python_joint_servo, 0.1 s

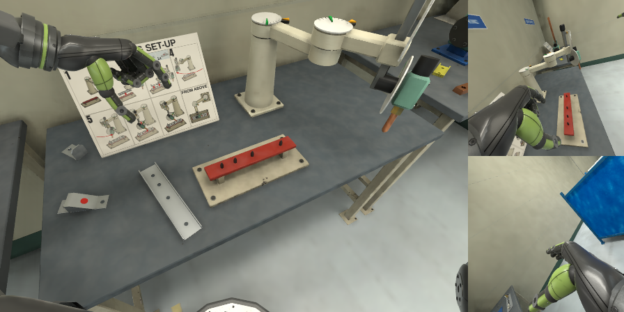R joints 38 30 -3 140 127 111 -83, 379 -461 448, 81 -58 -8, -57 -81 11, 96, tips 15 -12 123, 21 106 124, 4 106 125, -13 107 122, -28 104 102. L joints 46 69 -14 122 99 -72 20, 407 225 338, 3 -41 -91, -85 47 -24, 50, tips 15 -2 125, 15 -92 125, 6 -44 74, -9 -40 66, -21 -39 60. Torso joints 361. Base. Head 10 50. Camera 97 14 585, 63 11 -77, 17 -98 0
right.servo_j([0.657, 0.522, -0.045, 2.436, 2.224, 1.930, -1.452])
right.gripper.move(0.096)
right.move_thumb(0.015, -0.012, 0.123)
right.move_index(0.021, 0.106, 0.124)
right.move_middle(0.004, 0.106, 0.125)
right.move_ring(-0.013, 0.107, 0.122)
right.move_little(-0.028, 0.104, 0.102)
left.servo_j([0.795, 1.212, -0.237, 2.125, 1.731, -1.252, 0.354])
left.gripper.move(0.050)
left.move_thumb(0.015, -0.002, 0.125)
left.move_index(0.015, -0.092, 0.125)
left.move_middle(0.006, -0.044, 0.074)
left.move_ring(-0.009, -0.040, 0.066)
left.move_little(-0.021, -0.039, 0.060)
torso.move(0.361)
base.move(0.000, 0.000, 0.000)
head.move(0.174, 0.872)

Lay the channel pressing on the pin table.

right.servo_j([0.658, 0.522, -0.045, 2.435, 2.223, 1.930, -1.452])
left.servo_j([0.603, 1.242, -0.212, 2.098, 1.763, -1.179, 0.212])
left.move_ring(-0.010, -0.040, 0.065)
left.move_little(-0.021, -0.039, 0.059)
head.move(0.172, 0.871)
